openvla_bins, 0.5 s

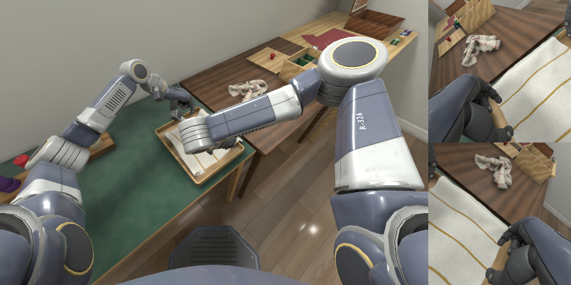R 9 14 573, -8 52 85, 66 -62 44, 27, tips 15 18 124, 15 76 125, 6 43 74, -10 41 66, -21 39 59. L -121 -115 661, 5 64 76, -86 42 -30, 27, tips 15 -17 124, 15 -76 126, 6 -43 74, -10 -40 66, -21 -39 60. Base. Head 0 55. Camera 556, 0 -57 -82

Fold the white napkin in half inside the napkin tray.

124 139 146 129 130 130 73 128 128 128 128 128 128 128 128 128 128 128 128 128 128 128 125 144 144 128 127 126 73 128 128 128 128 128 128 128 128 128 128 128 128 128 128 128 128 128 128 128 128
